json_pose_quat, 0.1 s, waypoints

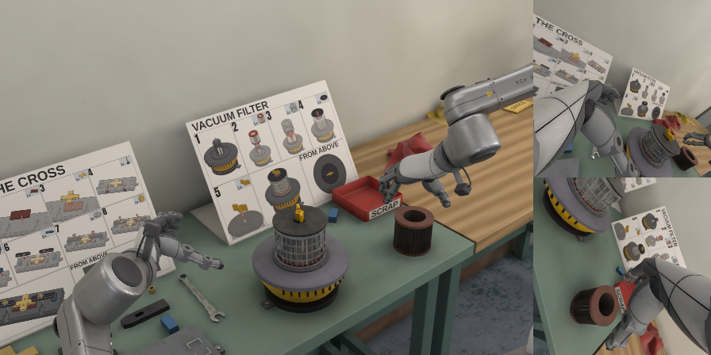R 592 -229 985, 21 -34 -92, 86 51 0, 104, tips 8 -13 131, 25 111 135, 7 116 134, -12 117 129. L 642 274 1084, 0 -91 -40, -100 0 -1, 104, tips 8 21 127, 25 -124 128, 7 -124 128, -11 -125 124. Base. Camera -131 652 1677, 72 -49 -49, -59 -81 -5
{"right": {"position": [0.592, -0.229, 0.985], "rotation": [0.180, 0.483, 0.851, -0.100], "gripper": 0.104, "thumb": [0.008, -0.013, 0.131], "index": [0.025, 0.111, 0.135], "middle": [0.007, 0.116, 0.134], "ring": [-0.012, 0.117, 0.129]}, "left": {"position": [0.642, 0.274, 1.084], "rotation": [0.384, 0.590, -0.595, 0.388], "gripper": 0.104, "thumb": [0.008, 0.021, 0.127], "index": [0.025, -0.124, 0.128], "middle": [0.007, -0.124, 0.128], "ring": [-0.011, -0.125, 0.124]}, "base": [0.000, 0.000, 0.000]}

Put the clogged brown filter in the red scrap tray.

{"right": {"position": [0.593, -0.230, 0.945], "rotation": [0.180, 0.486, 0.850, -0.100], "gripper": 0.100, "thumb": [0.009, -0.007, 0.133], "index": [0.025, 0.105, 0.135], "middle": [0.007, 0.109, 0.135], "ring": [-0.011, 0.110, 0.132]}, "left": {"rotation": [0.389, 0.587, -0.592, 0.391], "gripper": 0.103, "thumb": [0.007, 0.022, 0.126], "ring": [-0.011, -0.124, 0.124]}, "base": [0.000, 0.000, 0.001]}
